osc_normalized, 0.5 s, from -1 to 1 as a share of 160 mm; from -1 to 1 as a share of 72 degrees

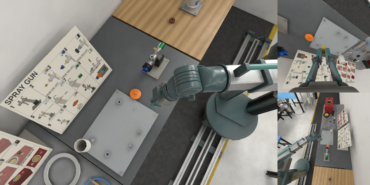R 469 -572 199, 19 -28 -94, 87 50 2, 10. Base. Camera 653 -533 856, -27 -16 -95, -51 86 0

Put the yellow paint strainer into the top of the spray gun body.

[-0.678, -0.379, 0.344, -0.007, 0.010, -0.074, 0.84, 0.000, 0.000, 0.000]
